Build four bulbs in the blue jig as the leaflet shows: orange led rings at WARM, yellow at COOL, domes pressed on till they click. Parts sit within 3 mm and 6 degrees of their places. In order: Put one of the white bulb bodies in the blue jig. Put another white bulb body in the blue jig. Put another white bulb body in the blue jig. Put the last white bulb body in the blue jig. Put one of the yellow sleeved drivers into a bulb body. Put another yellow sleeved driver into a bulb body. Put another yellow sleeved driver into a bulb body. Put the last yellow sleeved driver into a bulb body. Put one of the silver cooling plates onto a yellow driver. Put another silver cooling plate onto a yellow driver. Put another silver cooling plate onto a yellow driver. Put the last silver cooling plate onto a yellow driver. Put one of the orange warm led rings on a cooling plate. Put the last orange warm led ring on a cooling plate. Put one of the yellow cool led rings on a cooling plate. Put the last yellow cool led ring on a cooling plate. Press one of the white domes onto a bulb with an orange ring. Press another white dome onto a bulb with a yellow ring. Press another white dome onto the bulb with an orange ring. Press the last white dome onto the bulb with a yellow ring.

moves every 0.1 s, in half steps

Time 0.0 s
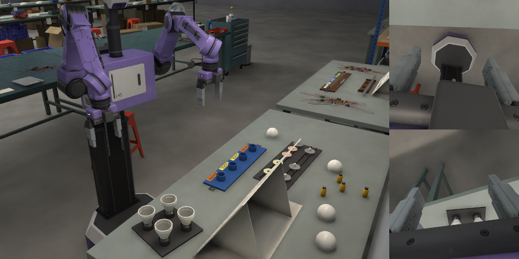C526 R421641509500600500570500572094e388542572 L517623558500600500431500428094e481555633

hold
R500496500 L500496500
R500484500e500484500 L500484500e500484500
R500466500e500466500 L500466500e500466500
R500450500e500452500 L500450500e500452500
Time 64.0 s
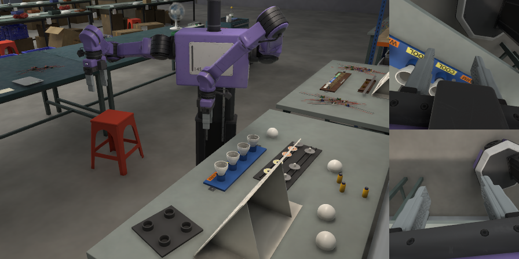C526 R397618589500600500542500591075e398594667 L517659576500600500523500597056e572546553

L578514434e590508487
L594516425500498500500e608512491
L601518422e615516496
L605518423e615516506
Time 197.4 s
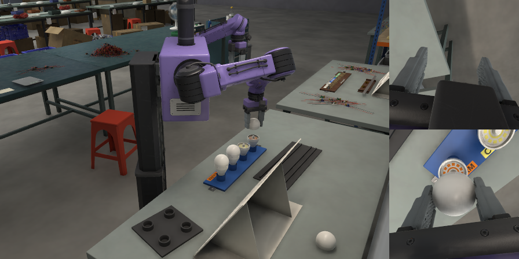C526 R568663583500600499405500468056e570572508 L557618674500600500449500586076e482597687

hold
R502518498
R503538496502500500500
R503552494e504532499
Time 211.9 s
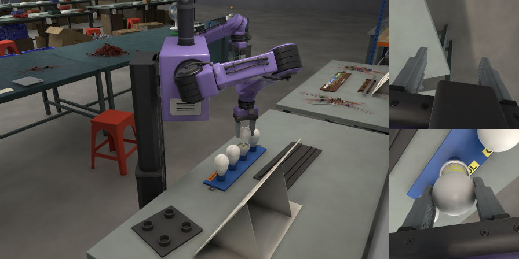C526 R555666563500600500403500474055e570567494 L557618674500600500449500586076e482597687

R498552498e509540508
R498546498e507534507
R500536498e502520509
R500526500e500514508
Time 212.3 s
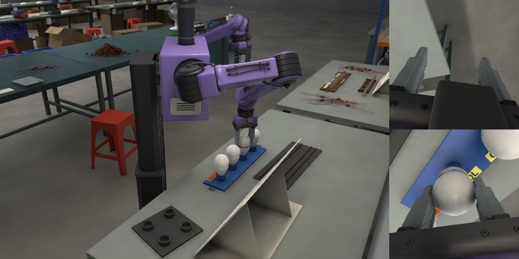C526 R555675563500600500403500474055e572573496 L558618674500600500449500586076e482597687

R500520500
R500518500
R500524498
R500524498
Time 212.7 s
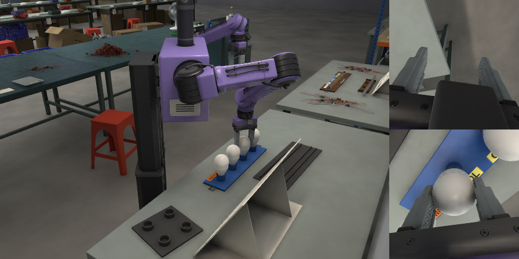C526 R555676563501600500403501474055e571573497 L557618673500600500449500586076e482597687

R500520498
R501512496
R501502496
R501500496
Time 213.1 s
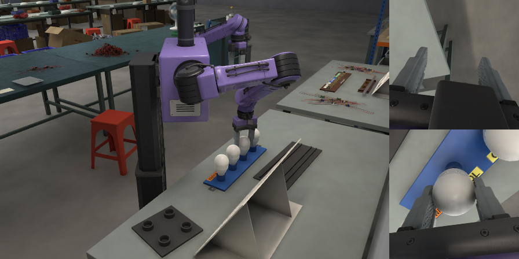C526 R555676563500600501403500474055e571573496 L557618674500600500449500586076e482597687

hold
R500500498
hold
hold
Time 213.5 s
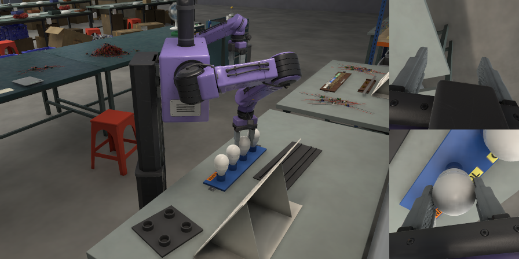C526 R555676563500600500403500474055e571573496 L557618674500600500449500586076e482597687

R500500498500500500517
hold
hold
hold
R500496500
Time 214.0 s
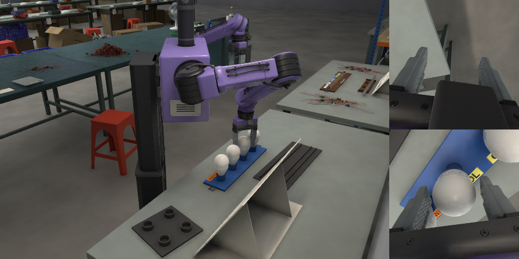C526 R555676563500600500403500474072e571573496 L558618673500600500449500586076e482597687

R500484502
R500468500e498484491
R500450500e497474485
R500436498e494464480
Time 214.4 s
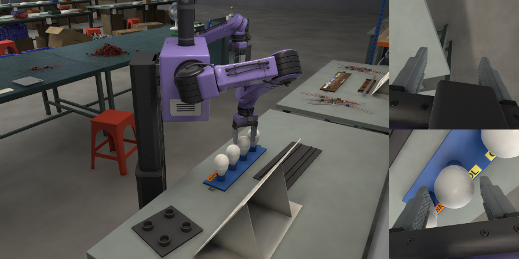C526 R555671563500600500403500474072e571570495 L558618674500600500449500586076e482597687

R500414500e486444477
R498394500e481436474
R498380500e476432469
R498384498498500502503e475438471
